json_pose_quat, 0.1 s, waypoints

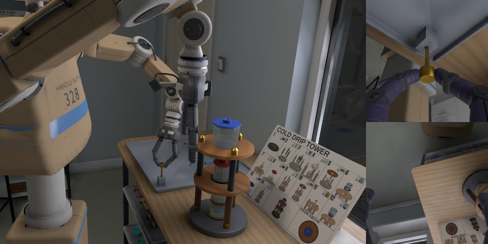R 365 -183 410, 0 0 -100, 0 100 0, 126, tips 0 -74 146, 0 74 147. L 339 345 98, -23 -37 -90, 87 -49 -2, 13, tips 0 15 145, 0 -14 146. Base. Camera 274 -857 687, 11 94 -33, 99 -10 5
{"right": {"position": [0.365, -0.183, 0.410], "rotation": [0.001, 0.000, -1.000, 0.001], "gripper": 0.126, "thumb": [0.000, -0.074, 0.146], "index": [0.000, 0.074, 0.147]}, "left": {"position": [0.339, 0.345, 0.098], "rotation": [0.105, 0.839, 0.496, -0.196], "gripper": 0.013, "thumb": [0.000, 0.015, 0.145], "index": [0.000, -0.014, 0.146]}, "base": [0.000, 0.000, 0.000]}

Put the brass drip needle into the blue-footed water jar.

{"right": {"rotation": [0.000, 0.000, -1.000, 0.000]}, "left": {"position": [0.344, 0.340, 0.167], "gripper": 0.000, "thumb": [0.000, -0.010, 0.132], "index": [0.000, 0.023, 0.123]}}
